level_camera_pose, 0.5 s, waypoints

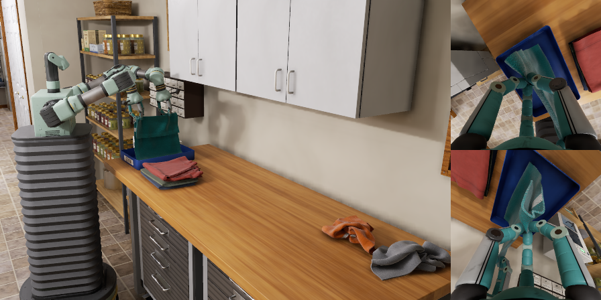R -484 496 2390, 25 97 6, -55 9 83, 5, tips 0 -9 147, 12 5 146, -6 8 146. L -334 495 2495, 26 96 6, 55 -9 -83, 2, tips 0 10 147, -1 -7 144, -10 -2 145. Base. Camera 765, 0 28 96, 100 -1 0
R379624847525597506445509583005t500500500i500500500m500500500 L416624874526596506555491417002t500500500i500500500m500500500 B500500500

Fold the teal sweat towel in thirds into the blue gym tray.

R373633856520598505444507583017t500524485i473486481m522483480 L410633883520598505556493417017t500477486i483518482m525510483
